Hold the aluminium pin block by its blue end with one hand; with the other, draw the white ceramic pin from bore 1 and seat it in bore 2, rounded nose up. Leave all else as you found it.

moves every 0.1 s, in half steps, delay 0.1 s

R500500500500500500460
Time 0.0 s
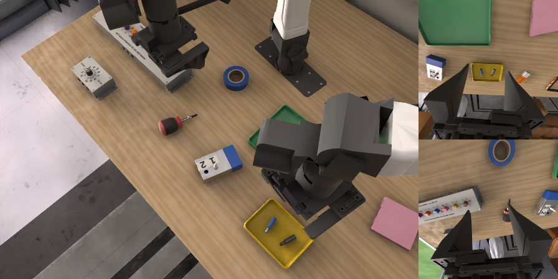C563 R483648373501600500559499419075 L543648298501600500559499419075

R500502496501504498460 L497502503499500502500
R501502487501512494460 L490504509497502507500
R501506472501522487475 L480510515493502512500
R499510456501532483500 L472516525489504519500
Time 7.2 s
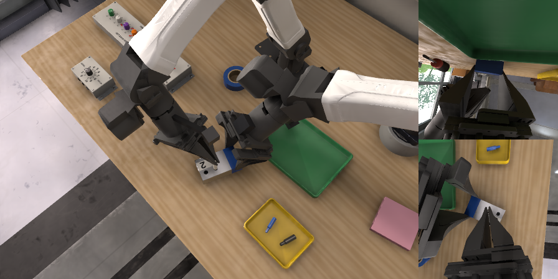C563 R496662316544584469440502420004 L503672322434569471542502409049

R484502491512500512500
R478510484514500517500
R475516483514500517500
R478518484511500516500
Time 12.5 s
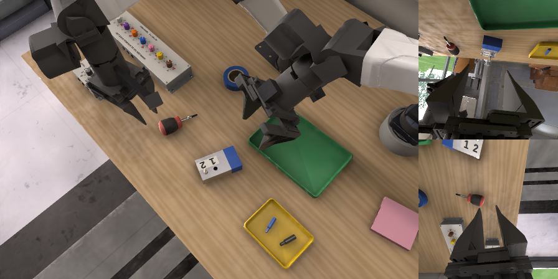C563 R462650337514598488435501424030 L513653327433568471542503409071

hold
hold
hold
hold
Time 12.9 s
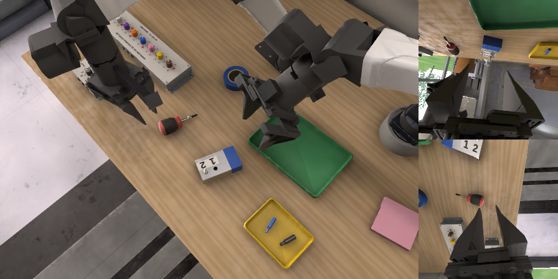C563 R462650337514598488435500424030 L513653327433568471542503409071

hold
hold
hold
hold
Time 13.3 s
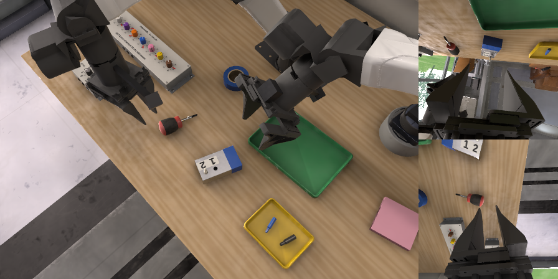C563 R462650337514598488435500424030 L513653327433568471542503409071

done
